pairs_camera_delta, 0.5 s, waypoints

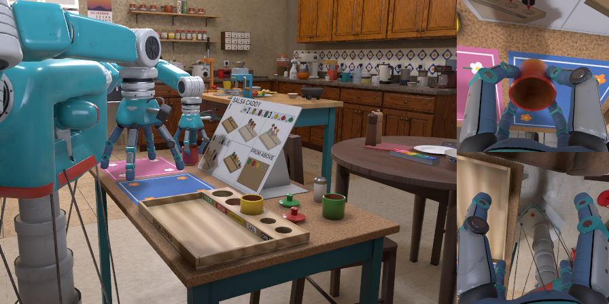R -164 22 810, 1 97 23, -100 -1 8, 126, tips 0 -73 123, 72 0 123, 0 72 123, -72 0 123. L -128 -7 1455, -2 97 22, 98 6 -18, 52, tips 0 32 123, 32 0 122, 0 -34 123, -33 0 123. Base. Camera 1183, 1 -98 -21

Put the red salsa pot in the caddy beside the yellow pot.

R: position x=+0 y=+0 z=+0 rotation rx=+0.0 ry=+0.0 rz=+0.1 index index_x=+0 index_y=+0 index_z=+0 middle middle_x=+0 middle_y=+0 middle_z=+0 ring ring_x=+0 ring_y=+0 ring_z=+0 | L: position x=+79 y=+40 z=-175 rotation rx=-0.3 ry=+3.8 rz=+0.3 grip=-15 thumb thumb_x=+0 thumb_y=-13 thumb_z=-4 index index_x=-16 index_y=+0 index_z=-5 middle middle_x=+0 middle_y=+18 middle_z=-5 ring ring_x=+17 ring_y=+0 ring_z=-5
